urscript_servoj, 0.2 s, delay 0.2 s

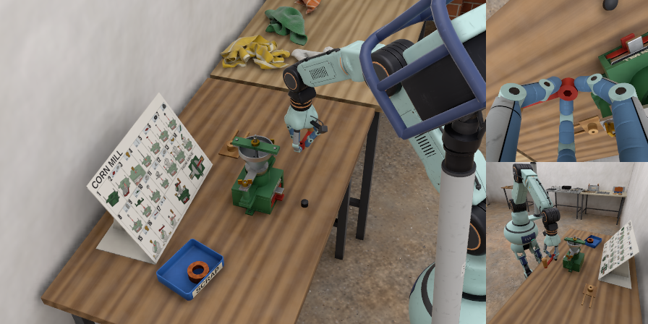R joints 6 35 83 -2 53 -60, 561 -74 942, 2 -4 -100, 58 82 -2, 18, tips 0 -16 146, 16 9 146, -15 8 146. Torso joints 274. Base. Camera -318 901 2075, 56 -48 -67, -68 -73 -6
servoj([0.1125, 0.6190, 1.4428, -0.0285, 0.9200, -1.0521])
rq_move(222)
set_thumb([0.000, -0.016, 0.146])
set_index([0.016, 0.009, 0.146])
set_middle([-0.015, 0.008, 0.146])
set_torso([0.274])
set_base([0.000, 0.000, 0.0000])

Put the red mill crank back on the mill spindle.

servoj([-0.0212, 0.5385, 1.3205, -0.1005, 1.1065, -0.9034])
rq_move(249)
set_thumb([0.000, -0.003, 0.140])
set_index([0.000, 0.000, 0.138])
set_middle([0.002, 0.000, 0.136])
set_base([0.000, 0.000, -0.0002])
